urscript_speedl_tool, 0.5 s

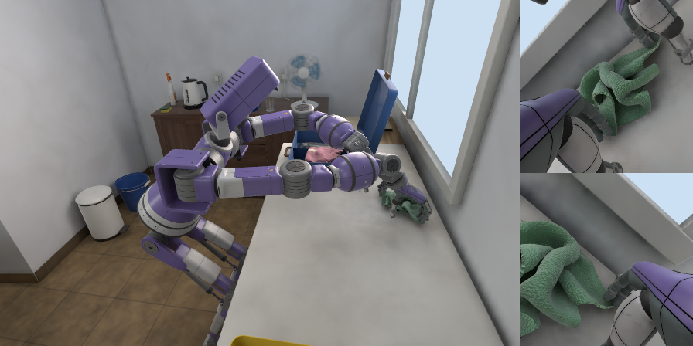R 452 662 817, -5 100 -4, 99 5 -13, 70, tips 15 4 125, 21 89 126, 4 89 125, -13 90 122. L 395 662 980, -7 99 15, -99 -8 11, 38, tips 15 -21 124, 21 -73 126, 4 -73 125, -13 -74 121. Base. Camera 690, -4 49 87, 100 7 0

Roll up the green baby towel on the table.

speedl(in_tool([0.000, -0.002, 0.004, 0.00, 0.00, 0.00]), a=5) # right
rq_move(70) # right
set_thumb([0.000, 0.000, 0.000]) # right
set_index([0.000, 0.000, 0.000]) # right
set_middle([0.000, 0.000, 0.000]) # right
set_ring([0.000, 0.000, 0.000]) # right
speedl(in_tool([0.000, 0.000, 0.008, 0.00, 0.00, 0.00]), a=5) # left
rq_move(156) # left
set_thumb([0.000, 0.000, 0.000]) # left
set_index([0.000, 0.000, 0.000]) # left
set_middle([0.000, 0.000, 0.000]) # left
set_ring([0.000, 0.000, 0.000]) # left
set_base([0.000, 0.000, 0.000])
